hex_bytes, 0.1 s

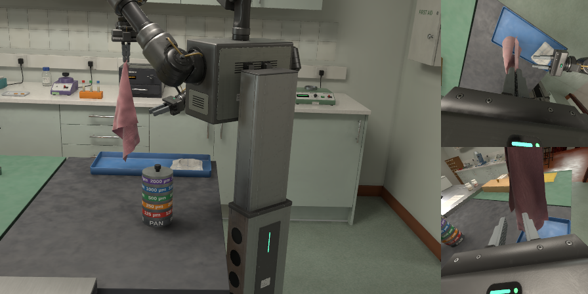R -265 474 1943, -81 28 -51, -53 0 85, 32. L -380 255 1942, 0 100 0, 95 0 31, 3. Base. Camera 743, 1 30 95, 100 -5 0

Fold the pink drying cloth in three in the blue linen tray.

8027D384F79780081EC36800800800800800800F59800800800
